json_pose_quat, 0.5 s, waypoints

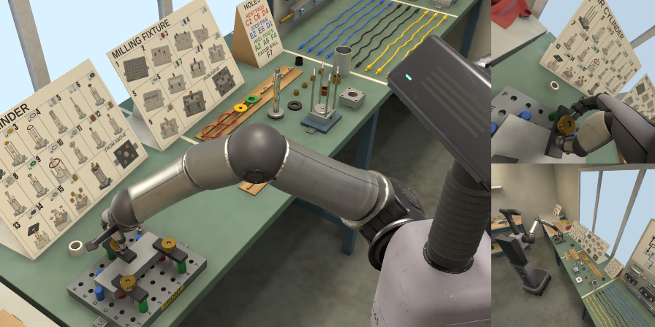R 559 -352 932, 0 0 -100, 40 -92 0, 37, tips 11 14 104, 20 64 105, 5 64 105, -8 34 53. Base. Camera 423 474 1819, -12 -75 -65, -99 17 -1
{"arm": {"position": [0.559, -0.352, 0.932], "rotation": [0.002, -0.979, -0.202, -0.002], "gripper": 0.037, "thumb": [0.011, 0.014, 0.104], "index": [0.020, 0.064, 0.105], "middle": [0.005, 0.064, 0.105], "ring": [-0.008, 0.034, 0.053]}, "base": [0.000, 0.000, 0.000]}

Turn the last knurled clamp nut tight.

{"arm": {"position": [0.558, -0.352, 0.945], "gripper": 0.044, "thumb": [0.012, 0.009, 0.105], "index": [0.020, 0.069, 0.106], "middle": [0.005, 0.070, 0.106], "ring": [-0.008, 0.034, 0.056]}}
